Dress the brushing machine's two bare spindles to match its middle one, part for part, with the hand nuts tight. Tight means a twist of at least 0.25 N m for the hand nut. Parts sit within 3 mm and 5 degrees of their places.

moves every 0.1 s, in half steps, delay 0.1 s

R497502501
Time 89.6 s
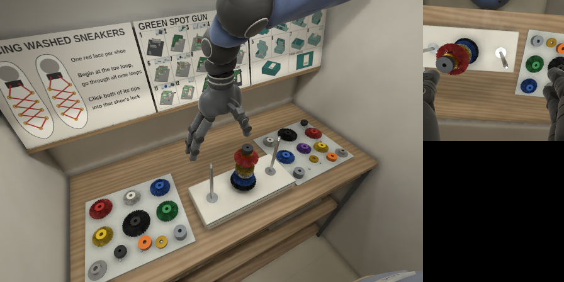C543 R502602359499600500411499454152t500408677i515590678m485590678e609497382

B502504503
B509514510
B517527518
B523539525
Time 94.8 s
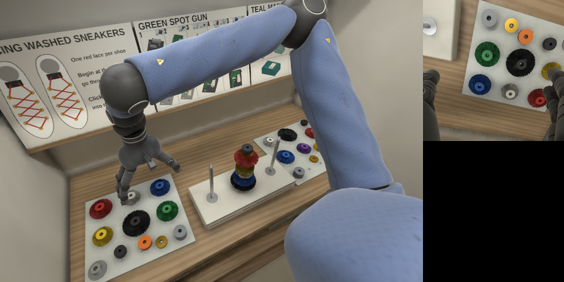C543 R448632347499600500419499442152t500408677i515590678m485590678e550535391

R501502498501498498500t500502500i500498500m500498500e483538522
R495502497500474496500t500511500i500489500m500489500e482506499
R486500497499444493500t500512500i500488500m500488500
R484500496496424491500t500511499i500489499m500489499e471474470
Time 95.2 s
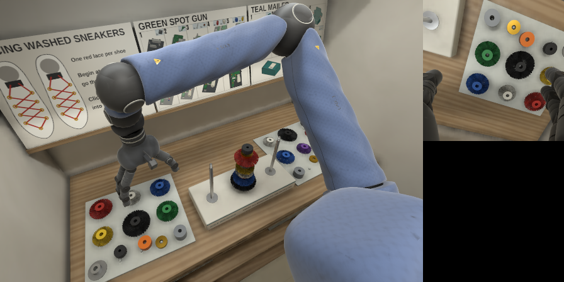C543 R447632347501600500427500431146t500415677i515583679m485583679e546541394

R485500498494416490500t500508499i500490499m500490499e472474468
R489500499493414492500t500506500i500489500m500489500e472476468
R492500498493414492500t500506500i500488500m500488500e473476466
R491500500491414492500t500506500i500488500m500488500e473476466
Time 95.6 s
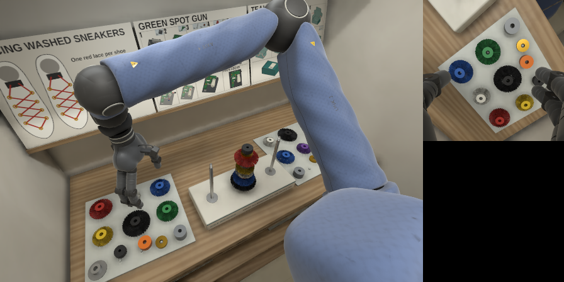C543 R444632346508600498482500402122t500425677i515570678m485570678e540536388

R489500499489416491500t500507500i500488500m500488500e471476465
R489500499486416492500t500508500i500488500m500488500e471476463
R490500497486416492500t500508500i500495500m500495500e470476460
R489500499485418494500t500509500i500495500m500495500e471476458
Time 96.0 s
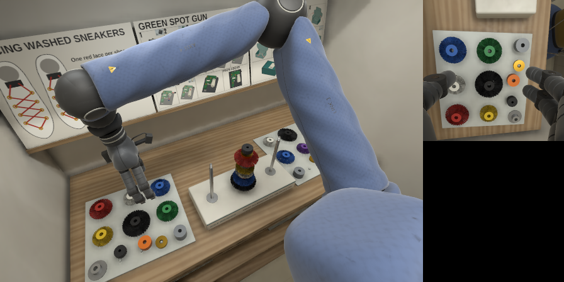C543 R442632346515599497537492407102t500433677i515557678m485557678e534530380

R489500499483418493500t500509500i500496500m500496500e470476455
R491500500481418494500t500510500e468476455
R491500500479418493500t500503500i500495500m500495500e469476453
R492502498478418494500t500501500i500499500m500499500e468478450
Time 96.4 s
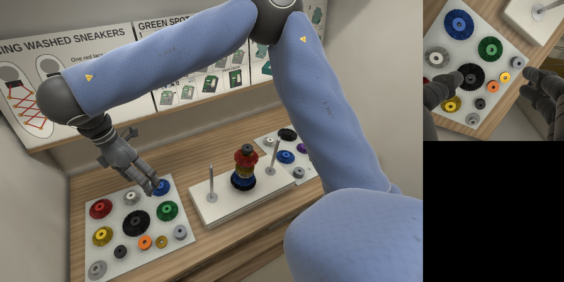C543 R440632346524597497586477455084t500445677i515551678m485551678e528525371

R490504497475418495500t500504500i500496500m500496500e467478445
R491502500473418494500t500515499i500490499m500490499e466478442
R491502500473418494500t500503500i500498500m500498500e465478439
R491506500471416495500i500503500m500503500e465480436
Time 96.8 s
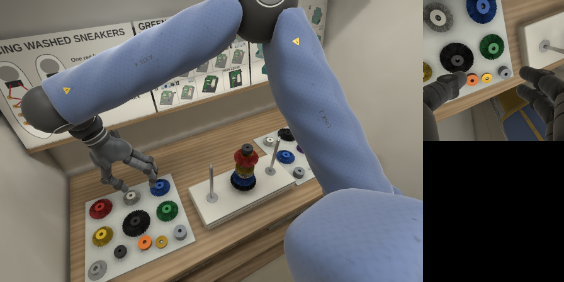C543 R438632346531595496594470518070t500453676i515545678m485545678e521520359

R493508501468416496500e465480432
R494508499466418495500
R497508498465418496500
R496510500464418495500
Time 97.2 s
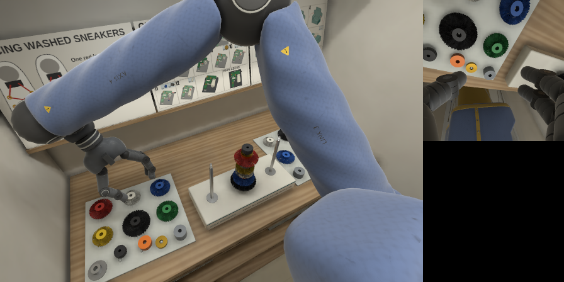C543 R436634346539592495561478576079t500448677i515550678m485550678e512516343

R497512501465426496500
R500510500476452498500
hold
R503502502
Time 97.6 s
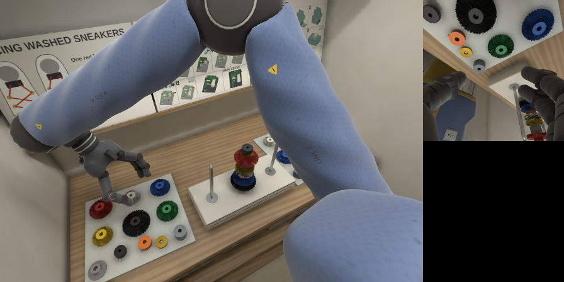C543 R435636346545589494521496598079t500448677i515550678m485550678e506514329

hold
hold
R488502481503506502500t500505498i500495498m500495498
R473504462509514505500t500511490i500488487m500488487
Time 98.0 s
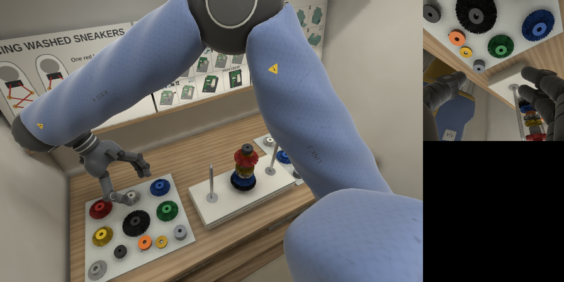C543 R435636345544590494522495597079t500448677i515550678m485550678e506514330

R462514446517534510500t500512486i500488486m500488486
R457522439526554515500t500512484i500488485m500488485
R457532441528564516500t500510490i500489492m500489492
R458538444527568517500i500495496m500495496
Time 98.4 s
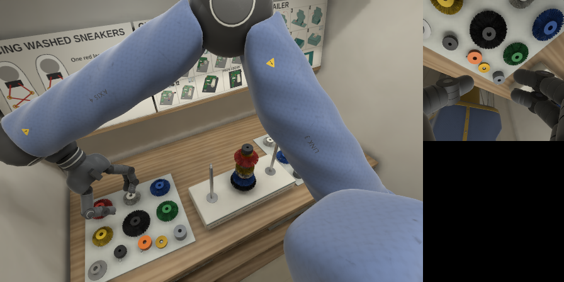C543 R426640333535594496551484585048t500463661i515534662m485534662e505519338

R462546446524568518500i500497499m500497499
R467550449520566521500t500502500i500497500m500497500
R466554451518566521500t500498504i500498500m500498500
R467556454516570521500t500500502i500493498m500493498
